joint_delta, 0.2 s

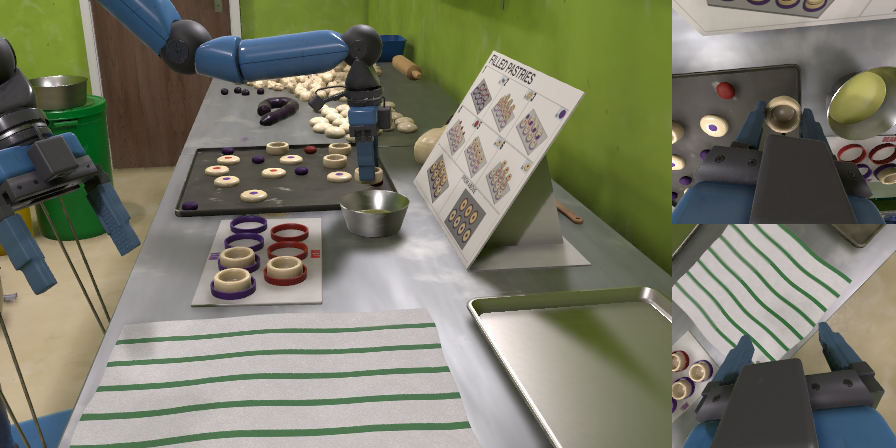R joints 45 -3 132 9 -96 -13, 395 -478 171, 50 -27 -82, -48 -88 0, 94. L joints -6 39 58 1 -93 -1, 670 155 69, 7 -2 -100, -12 -99 1, 51. Torso joints 702. Base. Camera 681 -1099 456, -5 93 -37, 100 5 -1

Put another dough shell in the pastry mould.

L458472574497452542499 B500500500
